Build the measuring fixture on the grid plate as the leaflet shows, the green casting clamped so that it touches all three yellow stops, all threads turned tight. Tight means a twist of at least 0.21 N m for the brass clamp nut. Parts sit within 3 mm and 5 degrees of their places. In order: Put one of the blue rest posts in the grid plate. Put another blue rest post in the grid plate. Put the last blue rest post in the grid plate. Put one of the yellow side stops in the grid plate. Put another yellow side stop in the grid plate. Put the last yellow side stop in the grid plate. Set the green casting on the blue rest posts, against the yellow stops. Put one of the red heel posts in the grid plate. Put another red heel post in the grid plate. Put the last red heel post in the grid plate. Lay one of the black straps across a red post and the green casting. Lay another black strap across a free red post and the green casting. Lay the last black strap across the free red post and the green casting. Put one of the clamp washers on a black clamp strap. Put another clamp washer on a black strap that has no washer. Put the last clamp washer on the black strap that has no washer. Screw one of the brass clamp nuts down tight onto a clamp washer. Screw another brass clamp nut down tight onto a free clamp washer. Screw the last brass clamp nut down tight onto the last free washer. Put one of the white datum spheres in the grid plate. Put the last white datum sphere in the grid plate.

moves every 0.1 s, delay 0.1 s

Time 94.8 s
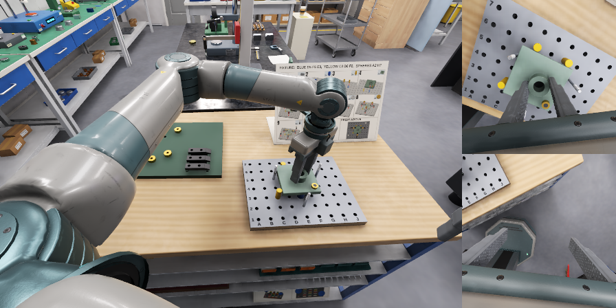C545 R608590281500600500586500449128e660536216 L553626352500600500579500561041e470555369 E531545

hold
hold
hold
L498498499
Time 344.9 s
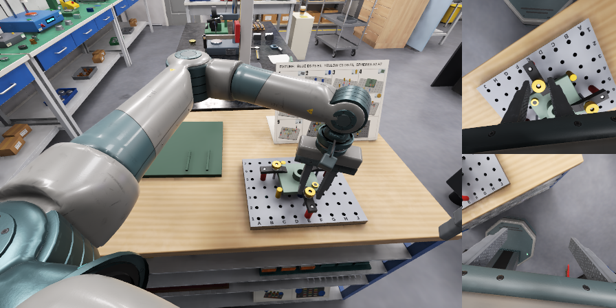C545 R608589281500600500586500449128e660535216 L554621334500600500405500533036e477553368 E531545

L499499499500500500463
hold
hold
hold
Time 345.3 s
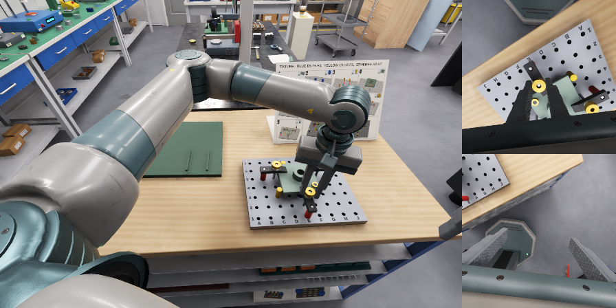C545 R608589281500600500586500449128e660535216 L554621333500600500405500532026e477553367 E531545

L498499500500501500500
L498499500500518500500
L498499500500540500500
L498499500500559500500
L498499500500568500500e500498500
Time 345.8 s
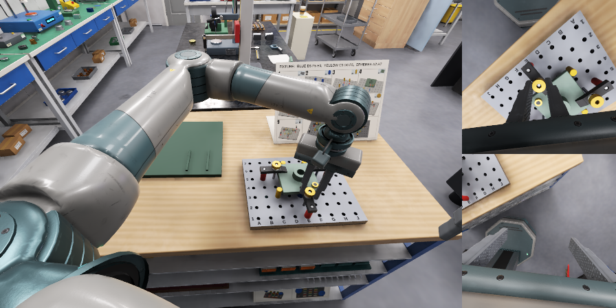C545 R608589281500600500586500449128e660535216 L554621334500600500421500561026e477554367 E531545

L498499500500572500500
L498499500500574500500
L498499500500574500500
L498499500500574500500
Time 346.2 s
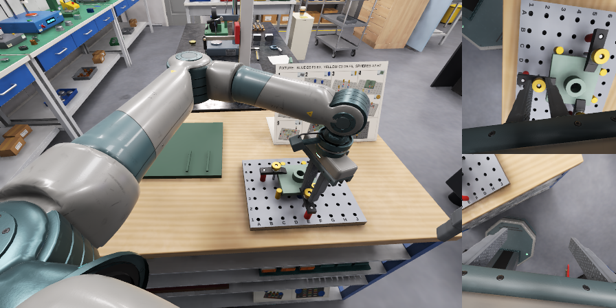C545 R608590281500600500586500449128e660536216 L555623333500600500488500599026e477554367 E531545

L498499500500574500500
L498499500500574500500e498497501
L498499500500574500500
L498499500500574500500
